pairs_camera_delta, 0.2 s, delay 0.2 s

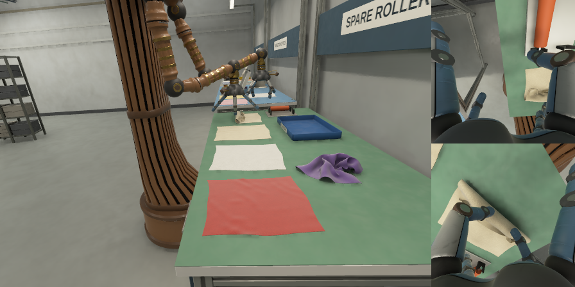R 131 -214 1472, 7 94 34, 8 -35 93, 60, tips 0 -40 179, 146 0 157, 0 40 179, -146 0 158. L 336 -354 1631, 7 94 34, 58 24 -78, 139, tips 0 80 178, 140 0 163, 0 -79 179, -146 0 157. Base. Camera 1186, -7 -94 -34

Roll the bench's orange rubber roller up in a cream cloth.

R: position x=+13 y=-1 z=-2 rotation rx=+0.0 ry=+0.0 rz=-0.1 grip=+1 thumb thumb_x=+0 thumb_y=+0 thumb_z=+0 index index_x=+0 index_y=+0 index_z=+0 middle middle_x=+0 middle_y=+0 middle_z=+0 ring ring_x=+0 ring_y=+0 ring_z=+0 | L: position x=+0 y=+0 z=+0 grip=+1 thumb thumb_x=+0 thumb_y=+0 thumb_z=+0 index index_x=+6 index_y=+0 index_z=-6 middle middle_x=+0 middle_y=+0 middle_z=+0 ring ring_x=+0 ring_y=+0 ring_z=+0 | base forward=+0 left=+0 turn_left=+0.0
